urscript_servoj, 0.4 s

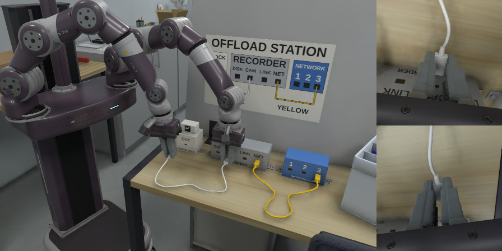R joints -39 36 21 93 0 22 -67, 412 92 59, 12 10 -99, -96 -25 -15, 12. L joints 1 59 3 74 -4 46 108, 564 209 42, -2 5 -100, -96 -27 0, 16. Torso joints 635. Base. Camera 1008 -521 588, -58 68 -44, 76 65 0
servoj([-0.6742, 0.6209, 0.3667, 1.6146, 0.0026, 0.3765, -1.1643]) # right
rq_move(223) # right
servoj([0.0163, 1.0256, 0.0488, 1.2900, -0.0745, 0.7944, 1.8766]) # left
rq_move(212) # left
set_torso([0.635])
set_base([0.000, 0.000, 0.0000])

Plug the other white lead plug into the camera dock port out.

rq_move(255) # right
servoj([0.0439, 1.0073, 0.0562, 1.3117, -0.0523, 0.7796, 1.8340]) # left
rq_move(254) # left
set_base([0.000, 0.000, -0.0001])
